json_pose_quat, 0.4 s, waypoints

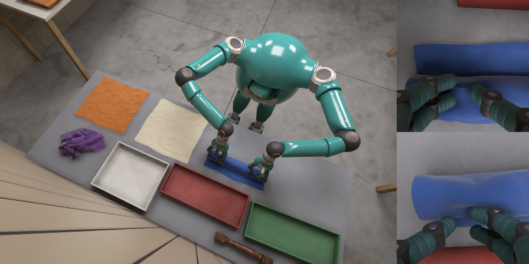R 565 -101 58, 26 0 -97, 0 100 0, 13, tips 0 -15 145, 12 14 147, -12 15 147. L 565 124 57, 25 0 -97, -1 -100 0, 12, tips 0 15 145, 12 -15 147, -12 -14 147. Base. Camera 922 -72 1116, -39 -15 -91, -40 92 2
{"right": {"position": [0.565, -0.101, 0.058], "rotation": [0.131, 0.002, 0.991, 0.000], "gripper": 0.013, "thumb": [0.000, -0.015, 0.145], "index": [0.012, 0.014, 0.147], "middle": [-0.012, 0.015, 0.147]}, "left": {"position": [0.565, 0.124, 0.057], "rotation": [0.002, 0.992, -0.007, 0.126], "gripper": 0.012, "thumb": [0.000, 0.015, 0.145], "index": [0.012, -0.015, 0.147], "middle": [-0.012, -0.014, 0.147]}, "base": [0.000, 0.000, 0.000]}

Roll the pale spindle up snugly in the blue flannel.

{"right": {"position": [0.565, -0.100, 0.053], "index": [0.012, 0.015, 0.146], "middle": [-0.012, 0.015, 0.146]}, "left": {"position": [0.566, 0.124, 0.054], "gripper": 0.013, "thumb": [0.000, 0.016, 0.145], "index": [0.012, -0.014, 0.146], "middle": [-0.012, -0.014, 0.146]}}
